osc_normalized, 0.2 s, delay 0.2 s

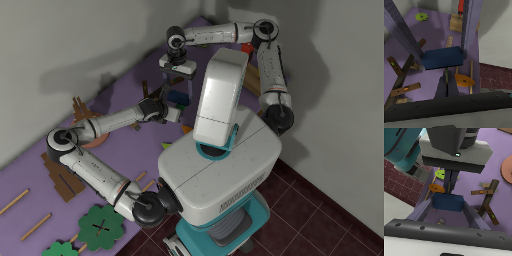R 406 -126 199, -26 13 -96, 88 44 -18, 89. L 378 -101 142, 13 -58 -81, -88 -44 18, 3. Base. Camera -269 353 1422, 38 -31 -87, -60 -80 2

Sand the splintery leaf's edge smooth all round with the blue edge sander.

[0.019, -0.050, -0.024, 0.016, 0.014, -0.002, -0.24, 0.005, -0.001, 0.001, -0.014, -0.006, -0.001, 1.00, 0.000, 0.000, 0.000]
